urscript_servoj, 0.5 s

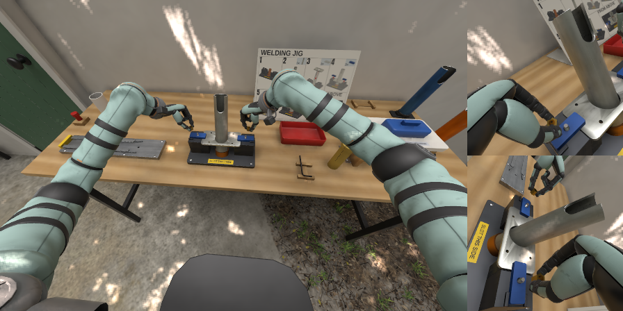R joints 73 34 -49 84 93 -80 22, 570 -8 960, 0 -1 -100, 53 85 0, 2, tips 13 29 104, 13 50 105, 6 38 53. L joints 44 45 -14 95 91 -88 50, 571 204 953, -11 -41 -90, -97 25 0, 3, tips 14 -28 104, 13 -48 106, 6 -38 52. Torso joints 235. Base. Head 5 45. Camera 145 8 1352, 60 6 -79, 8 -100 -1
servoj([1.2820, 0.5854, -0.8485, 1.4663, 1.6171, -1.3913, 0.3867]) # right
rq_move(249) # right
set_thumb([0.013, 0.029, 0.104]) # right
set_index([0.013, 0.050, 0.105]) # right
set_middle([0.006, 0.038, 0.053]) # right
servoj([0.7637, 0.7846, -0.2438, 1.6664, 1.5926, -1.5279, 0.8716]) # left
rq_move(247) # left
set_thumb([0.014, -0.028, 0.104]) # left
set_index([0.013, -0.048, 0.106]) # left
set_middle([0.006, -0.038, 0.052]) # left
set_torso([0.235])
set_base([0.000, 0.000, 0.0000])
set_head([0.0801, 0.7803])

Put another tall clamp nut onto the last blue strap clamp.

rq_move(254) # right
set_thumb([0.014, 0.042, 0.101]) # right
set_index([0.015, 0.037, 0.100]) # right
servoj([0.7649, 0.7601, -0.2625, 1.6637, 1.5572, -1.5123, 0.8769]) # left
rq_move(254) # left
set_thumb([0.014, -0.040, 0.100]) # left
set_index([0.015, -0.036, 0.101]) # left
set_head([0.0782, 0.7825])
